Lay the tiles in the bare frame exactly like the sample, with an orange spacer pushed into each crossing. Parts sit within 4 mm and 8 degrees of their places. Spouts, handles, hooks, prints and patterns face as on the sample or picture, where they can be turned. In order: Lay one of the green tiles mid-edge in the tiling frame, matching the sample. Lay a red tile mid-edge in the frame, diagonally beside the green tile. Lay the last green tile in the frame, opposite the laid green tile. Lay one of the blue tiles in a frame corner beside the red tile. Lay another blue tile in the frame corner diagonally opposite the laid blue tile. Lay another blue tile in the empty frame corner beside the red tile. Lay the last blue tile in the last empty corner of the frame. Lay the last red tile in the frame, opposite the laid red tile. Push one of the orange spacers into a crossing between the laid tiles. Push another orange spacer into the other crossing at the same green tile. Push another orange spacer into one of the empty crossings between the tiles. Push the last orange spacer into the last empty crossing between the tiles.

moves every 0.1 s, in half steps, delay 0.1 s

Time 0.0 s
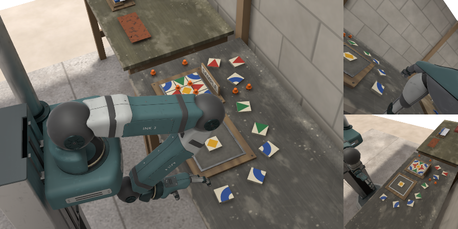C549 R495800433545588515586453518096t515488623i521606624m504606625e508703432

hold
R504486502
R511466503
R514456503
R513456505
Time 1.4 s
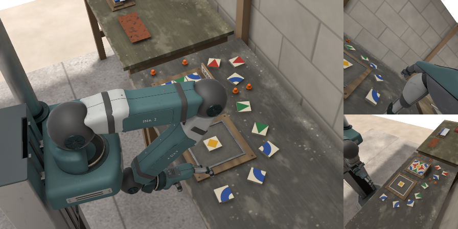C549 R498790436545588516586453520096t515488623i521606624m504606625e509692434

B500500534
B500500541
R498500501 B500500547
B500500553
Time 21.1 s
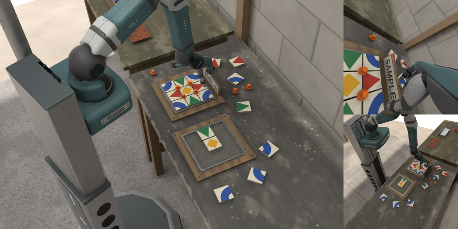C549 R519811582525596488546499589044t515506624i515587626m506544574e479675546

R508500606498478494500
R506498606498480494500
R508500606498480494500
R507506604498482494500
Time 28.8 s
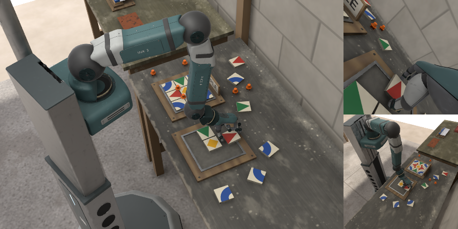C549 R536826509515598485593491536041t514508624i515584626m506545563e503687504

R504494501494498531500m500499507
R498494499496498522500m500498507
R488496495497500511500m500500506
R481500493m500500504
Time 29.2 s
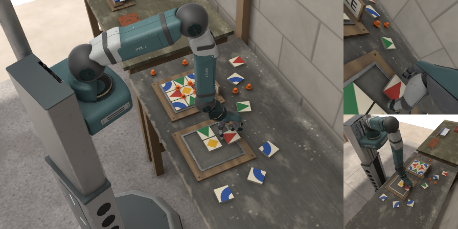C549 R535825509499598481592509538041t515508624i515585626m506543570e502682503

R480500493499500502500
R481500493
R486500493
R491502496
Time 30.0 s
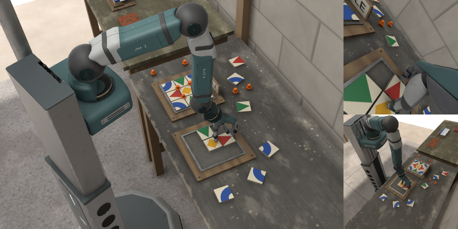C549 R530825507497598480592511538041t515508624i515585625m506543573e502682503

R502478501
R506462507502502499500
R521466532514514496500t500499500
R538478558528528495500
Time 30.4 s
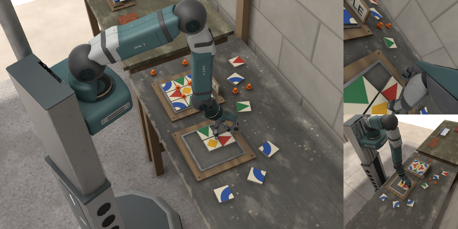C549 R531820509497598482593509536043t515507624i515587626m506543574e500677504

R549492576536536495500
R553502581538538496500
R551506582541538497500
R549506582543538497500
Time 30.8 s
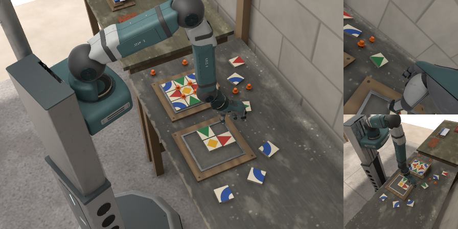C549 R540818523499600505599501515043t515507624i515587625m506543574e500679510

R548506580543538499500
R544508573539534500500
R528516552527520499500
R515524531512508499500
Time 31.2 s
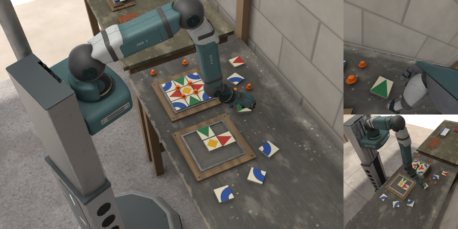C549 R552820543505593537599500485043t515507624i515587625m506543574e500688518

R504518515
hold
R500500500500500500500
hold
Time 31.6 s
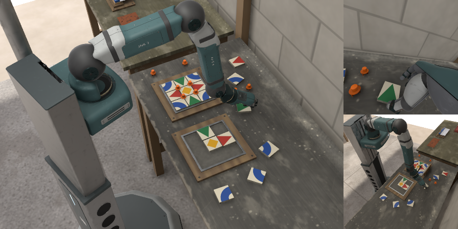C549 R553823546506591540599501484043t515507624i515587625m506543574e500691519

R500502500
R500518508500498500500
R500534516500496500500
R503534518t500505500i500496500
R502526514500498500500
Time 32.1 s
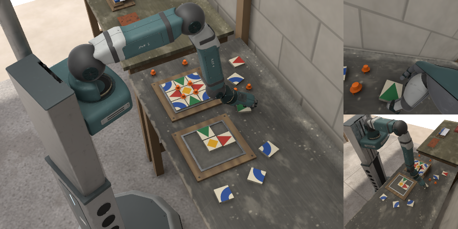C549 R553828548505591540599501485043t515507624i515587625m506543574e501696521

R500514506t500505500i500496500
R501506502t500504500i500496500
Ri500495500
R500504500t500499500
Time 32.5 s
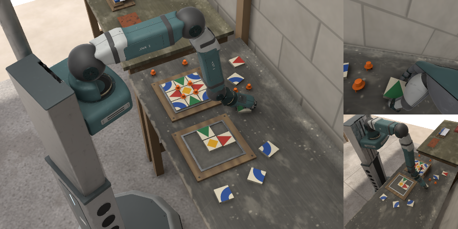C549 R553830550505591540599501486036t515512624i515583625m506543574e501698521

Rt500501500i500498500
Rt501506500i501494500m500500498
Rt500511499i501490499m500500497
Rm500500497
R499504502498498501500t500511499i501488499m500500497
R499502502490490501500m500500497
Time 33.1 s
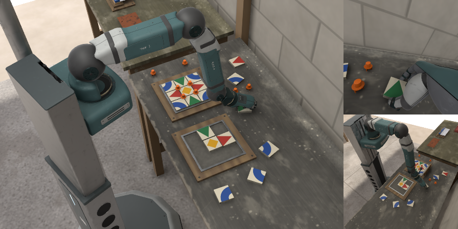C549 R554830550505591540599500486034t516514624i515581625m506543571e501699521

R499502504482480501500m500500497
R502502506473468501500m500500497
R502502508467460499500
R500502508466456497500t497511499m500500497
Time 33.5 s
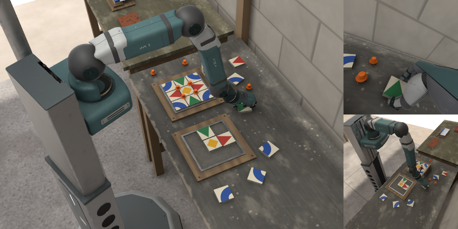C549 R554830550499597526600500504033t518513624i515580625m506543567e500697522

R498502509465454495500
R498502507466452490500
R498504507468452488500m500501498
R496504507469452485500
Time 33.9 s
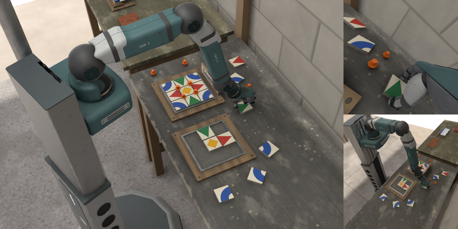C549 R554830550500600501593499537033t516514624i515580625m506543565e499696524

R493504506471452483500
R493504504472454479500
R493504504473454476500
R493506504474456474500
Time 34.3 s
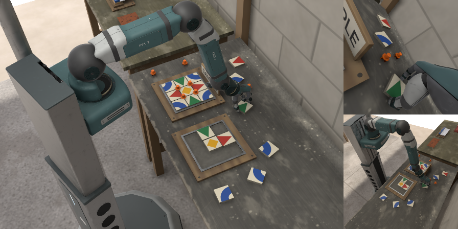C549 R553830551520596481572499570034t515514624i515580625m506544563e498696526

R492506502473456470500
R490506503477460467500
R490506503478464464500
R492506502483472469500
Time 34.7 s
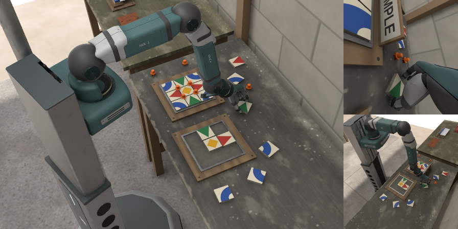C549 R553831551548584474548499588033t514514624i515580625m506544563e498699529

R494504500489482480500t501508499i501492499m500501500
R498500499493490489500t500503500i500497500m500501500
R498496501t500499500i500501500m500499500
R489482505500498500500t500497500i500503500m500499500
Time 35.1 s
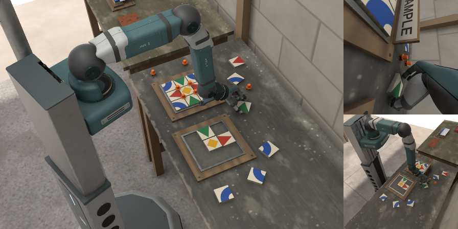C549 R552830551559577474540500592035t514513624i515581626m506545563e498701529

R479468508505500503500t500495500i500505500
R483468505520516511500t500493500i500506500m500499505
R495480497536534519500t501495500i500504500m500500506
R504488491544544524500m500500506
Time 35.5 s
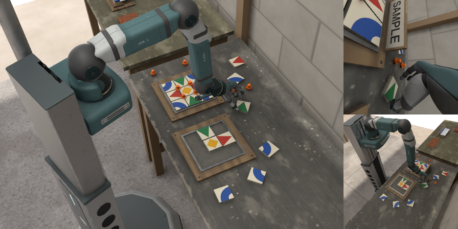C549 R549825552552582478548493588043t514507624i515587626m506543566e497695530

R509490487545546523500m500500506
R508490485545548523500m500500505
R508492485545548523500
R508496483545548521500
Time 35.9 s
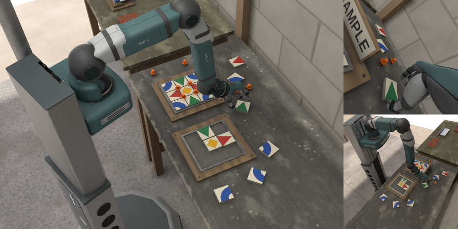C549 R550823550529596497580478556045t515506624i515587625m506543573e498692526

R508500483547548521500m500500501
R506502484547548521500
R506502482547548521500
R504502482546548519500
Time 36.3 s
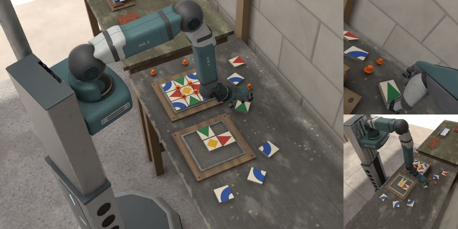C549 R551823548518596519595478521045t515506624i515587625m506543574e499693523

R504502482546548519500
R504502482546546519500
R502502485541544516500
R503502489532534512500
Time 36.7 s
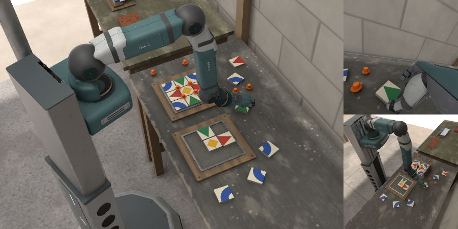C549 R551824545517586548597494477045t515506624i515587625m506543574e501695519

R502504491523522508500
R501502496511512503500
hold
R500500500500500500500
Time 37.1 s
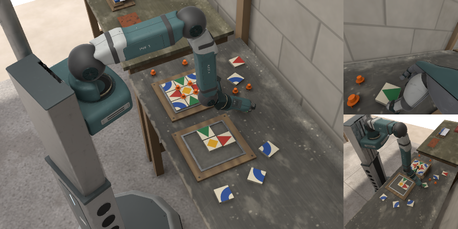C549 R552824545519581556594501466045t515506624i515587625m506543574e501696519

hold
R500502500
R498512507504502499500
R498522515508502498500
R499524519508502498500
R503522518
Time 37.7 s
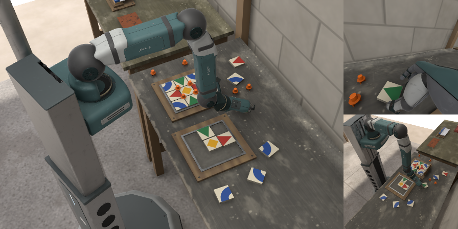C549 R552827547521579558594501465045t515506624i515587625m506543574e501701520

R504518515502498499500t500504500i500496500m500500499
R503514512m499500500
R502508508t500505500i500495500m499500500
R501504502t500504500i500495500m500500501
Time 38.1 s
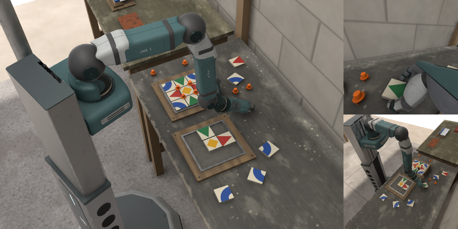C549 R552830550520578559594501466041t515508624i515585625m506543574e501704521

R500504500t500504500i500495500
Rt500504500i500495500
Ri500495500
Rt500499500i500499500
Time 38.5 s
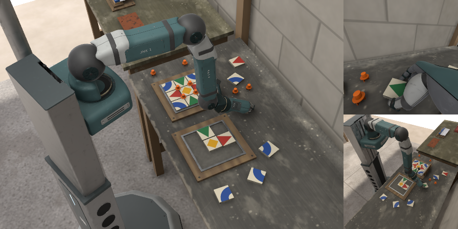C549 R552831550521578559594501466035t515512624i516581626m506543574e501704521

Rt500504500i500495500m500500498
Rt500508499i500491499m500500497
R499504502498498501500t500510499i500489499m500500497
R499502502490492503500m500500497
R501502504479484506500t500510499i501488499m500500497
R502500506469474508500m500500497
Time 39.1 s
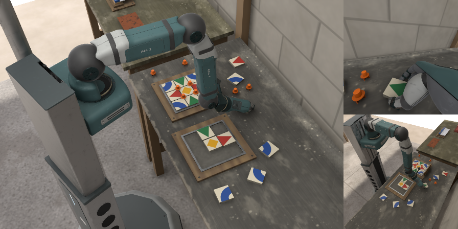C549 R552831550518581556595500470033t516514624i515580625m506544571e501704521

R505500509461468510500m500500497
R505500509460462506500
R502502508462458504500t497511499m500500497
R500502508463456500500
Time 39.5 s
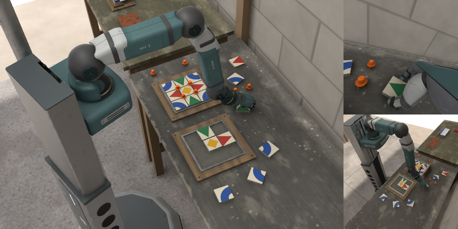C549 R553830550503594534600499494033t518514624i516580625m506544567e500698522

R500502508464454497500m500500497
R498502509465454495500
R498504509467454492500
R498504507468454490500m500501498
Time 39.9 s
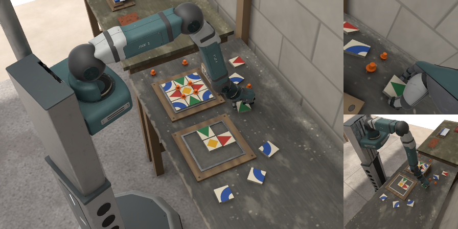C549 R553830551498600508596500527033t516514624i516580625m506544564e500696524

R498504507469454485500
R496504507471454483500
R493504506472454481500
R493506506473454478500
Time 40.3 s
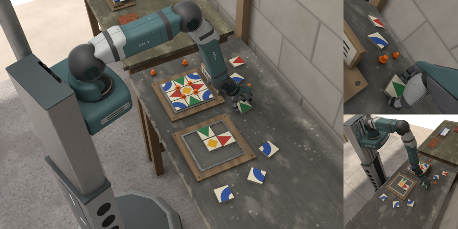C549 R553830551510599488582499558033t515514624i516580625m506545562e499695526

R493506504475456476500
R492506502476458471500
R492506502478462471500
R492506502481470476500
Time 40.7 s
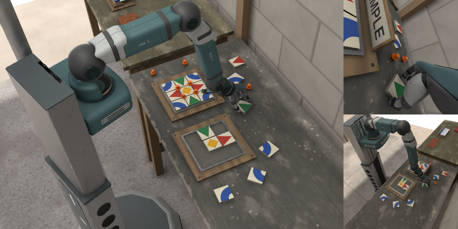C549 R552830552534591476559499581033t514514624i515580625m506545562e498696528

R494502502487480483500
R496482499494490491500
R496460493
R484458463502508501500
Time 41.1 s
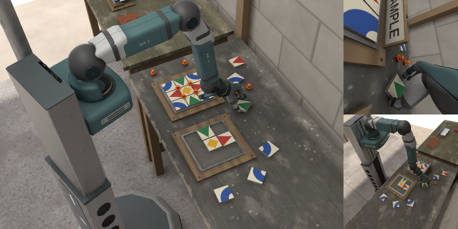C549 R552828551546585474549500587033t514514624i516580625m506545562e497697529

R469470430505518505500
R462482411506522507500
R460490405504524507500t502511499
R459494401504526507500
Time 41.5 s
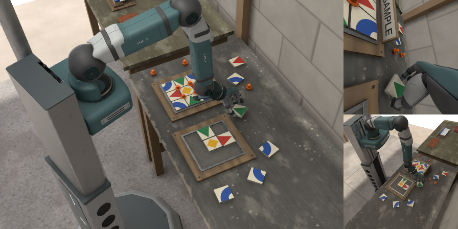C549 R544822536540587472559499580033t514514624i516580625m506545562e498688523

R461494401506526507500
R461494401506528507500
R461494401506530507500
R459492401506530507500
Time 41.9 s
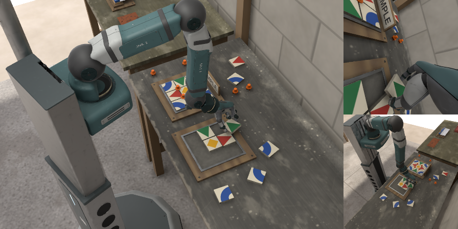C549 R535821516529591469575499567034t515514624i516580625m506545562e501684512

R459492401506532507500
R461494401505532505500
R463496408505530505500
R474508434503522503500
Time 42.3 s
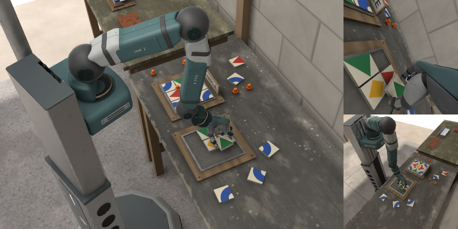C549 R525820493516593468589499545034t515514624i516580625m506545562e502682494

R486518462502512501500
R493514483500506500500
hold
hold
